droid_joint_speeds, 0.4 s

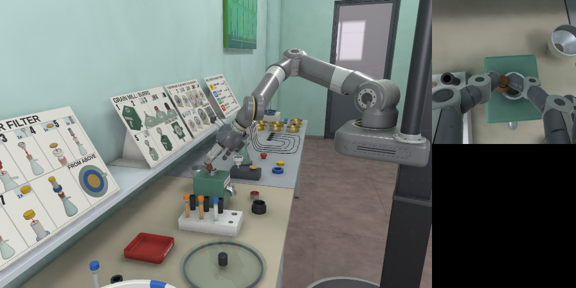R joints 23 70 74 122 80 -82 36, 600 286 995, 63 10 -77, 16 -99 0, 7, tips 0 -17 175, 30 101 174, 0 14 178, -30 99 174. Torso joints 853. Camera -74 1260 1397, 53 -80 -28, -84 -55 -2

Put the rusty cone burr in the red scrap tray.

[-0.37, 0.10, 0.07, -0.30, 0.06, 0.03, -0.25, 1.00, 0.000, 0.000, 0.000, 0.000, 0.000, 0.000, 0.000, 0.000, 0.000, 0.000, -0.004, 0.003, 0.001]
